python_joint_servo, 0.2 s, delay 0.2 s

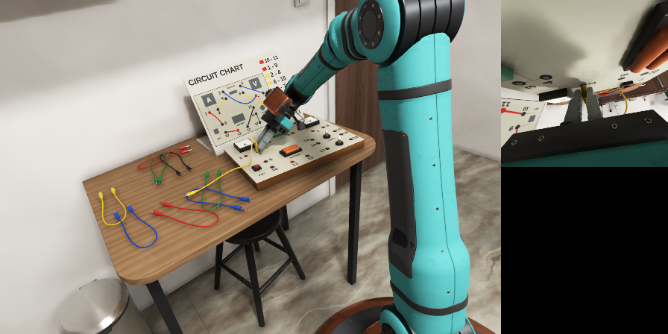R joints -3 12 110 49 79 -123, 671 196 817, -21 74 -65, -96 -27 -1, 10. Base. Camera -236 316 1298, 85 -7 -52, -17 -97 -15
arm.servo_j([-0.049, 0.203, 1.921, 0.863, 1.373, -2.142])
arm.gripper.move(0.010)
base.move(0.000, 0.000, 0.000)

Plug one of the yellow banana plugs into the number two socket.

arm.servo_j([-0.046, 0.207, 1.922, 0.874, 1.384, -2.146])
arm.gripper.move(0.000)
